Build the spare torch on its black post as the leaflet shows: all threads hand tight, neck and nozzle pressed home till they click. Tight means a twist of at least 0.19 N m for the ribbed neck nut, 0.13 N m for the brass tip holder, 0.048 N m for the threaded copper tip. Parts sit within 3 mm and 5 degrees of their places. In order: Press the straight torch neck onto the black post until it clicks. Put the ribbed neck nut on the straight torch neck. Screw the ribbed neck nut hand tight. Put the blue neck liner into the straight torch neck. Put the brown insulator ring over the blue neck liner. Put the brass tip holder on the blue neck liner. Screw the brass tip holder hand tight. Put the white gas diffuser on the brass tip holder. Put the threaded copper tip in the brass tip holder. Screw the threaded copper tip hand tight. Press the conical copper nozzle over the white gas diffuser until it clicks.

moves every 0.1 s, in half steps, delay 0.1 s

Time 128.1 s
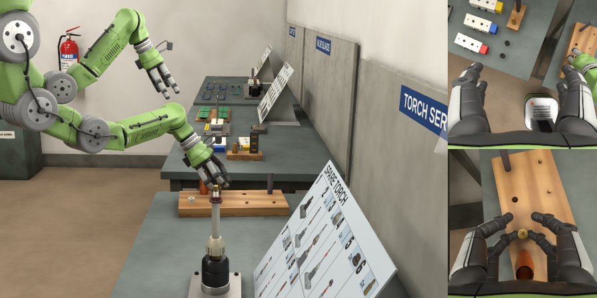C515 R500625629559580491486500401029t518478647i518522646m482515647r482486647e412572577 L453561689544589514531500405126t518574647i518426647m482426647r482574647e374553649

R500440487500498500500
R499418470500496500500
R498404445
R498404421500496500500
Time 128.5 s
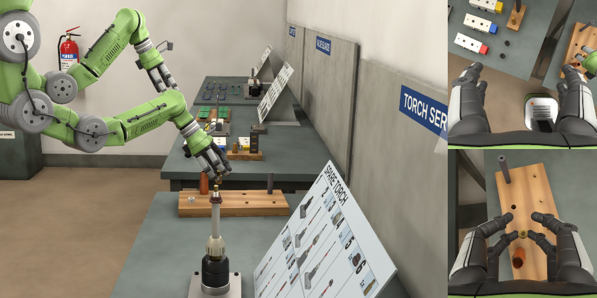C515 R500612626559580493488500401029t518478647i518522646m482515647r482486647e411571574 L453561689544589514531500405126t518574647i518426647m482426647r482574647e374553649

R500412402
R501422391498496501500
R500432385498496501500
R499438381498496501500
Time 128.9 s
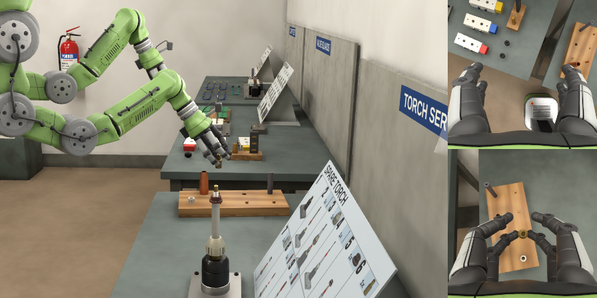C515 R500595606560580495491501400029t518478647i518522646m482515647r482486647e408571564 L453561689544589514531500405126t518574647i518426647m482426647r482574647e374553649

R500444378
R499448377498498501500
R500452374500496500500
R500456374500496500500
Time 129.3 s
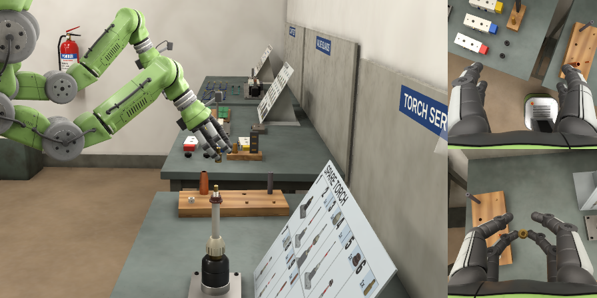C515 R500584582560580497494501400029t518478647i518522646m482515647r482486647e403570554 L453561689544589514531500405126t518574647i518426647m482426647r482574647e374553649

R499460372498496501500
R499464372
R499466372498496501500
R499468372
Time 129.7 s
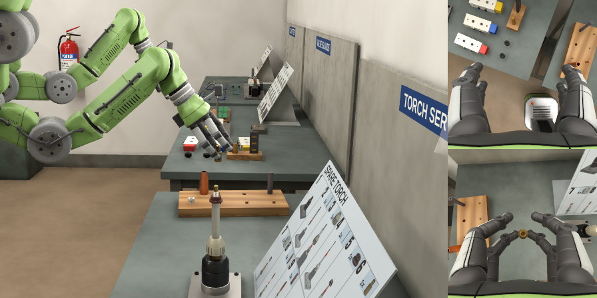C515 R501576556560580499497501400029t518478647i518522646m482515647r482486647e400569546 L453561689544589514531500405126t518574647i518426647m482426647r482574647e374553649

R499470372500496500500
R498474370498496501500
R498478370498496501500
R499480372497496499500
